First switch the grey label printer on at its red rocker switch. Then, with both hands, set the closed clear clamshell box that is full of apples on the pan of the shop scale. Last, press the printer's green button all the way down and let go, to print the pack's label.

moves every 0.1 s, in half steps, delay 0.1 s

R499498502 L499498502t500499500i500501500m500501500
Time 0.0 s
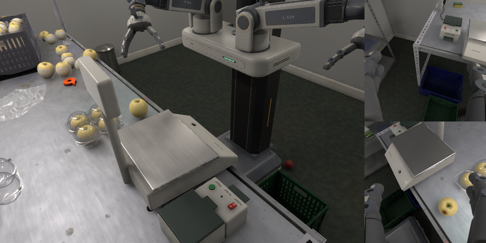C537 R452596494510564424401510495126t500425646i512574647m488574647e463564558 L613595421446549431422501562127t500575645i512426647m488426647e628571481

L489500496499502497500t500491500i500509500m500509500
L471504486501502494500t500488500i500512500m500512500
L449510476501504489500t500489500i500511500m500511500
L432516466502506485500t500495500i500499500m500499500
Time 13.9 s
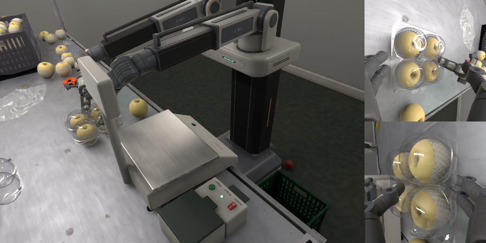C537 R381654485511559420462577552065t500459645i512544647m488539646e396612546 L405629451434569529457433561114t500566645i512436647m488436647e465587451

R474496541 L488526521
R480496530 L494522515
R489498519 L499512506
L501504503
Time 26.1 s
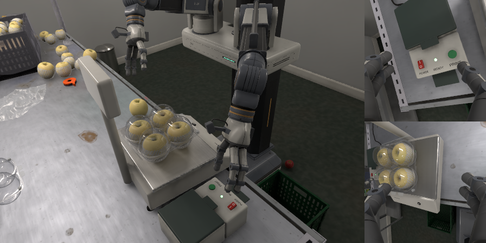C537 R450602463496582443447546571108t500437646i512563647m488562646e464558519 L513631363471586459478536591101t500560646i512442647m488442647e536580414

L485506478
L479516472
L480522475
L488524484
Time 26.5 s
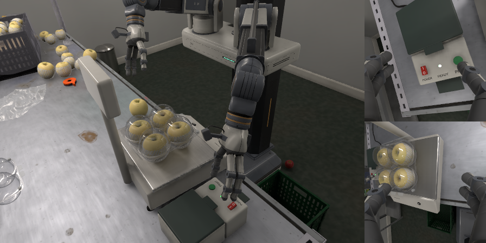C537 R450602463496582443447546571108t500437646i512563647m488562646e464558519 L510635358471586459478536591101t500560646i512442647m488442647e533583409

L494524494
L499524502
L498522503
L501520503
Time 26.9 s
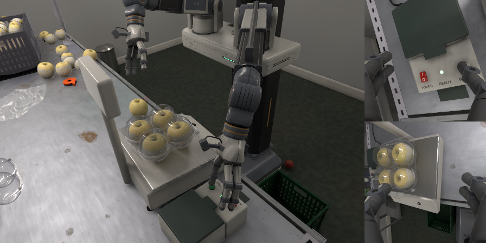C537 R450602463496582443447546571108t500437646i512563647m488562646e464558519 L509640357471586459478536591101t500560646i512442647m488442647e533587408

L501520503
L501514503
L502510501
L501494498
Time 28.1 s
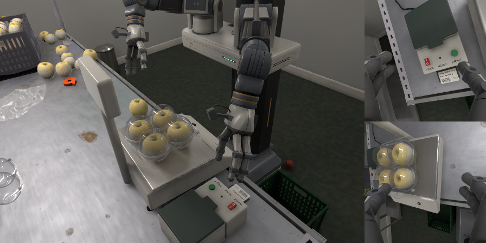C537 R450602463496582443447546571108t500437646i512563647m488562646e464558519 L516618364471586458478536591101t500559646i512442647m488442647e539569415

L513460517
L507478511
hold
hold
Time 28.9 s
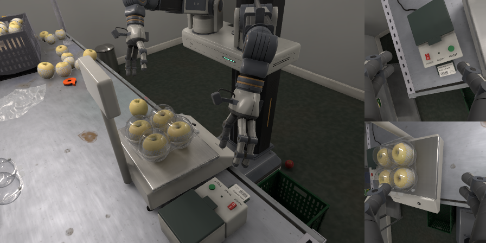C537 R450602463496582443447546571108t500437646i512563647m488562646e464558519 L517613366471586459478536591100t500559646i512442647m488442647e540565416

hold
hold
hold
hold
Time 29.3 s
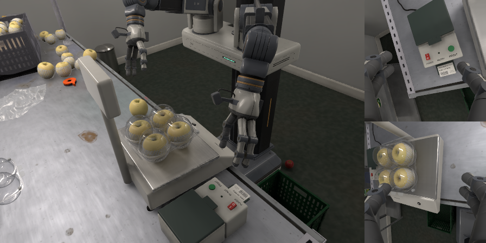C537 R450602463496582443447546571108t500437646i512563647m488562646e464558519 L518613366471586459478536591100t500559646i512442647m488442647e540565416

done
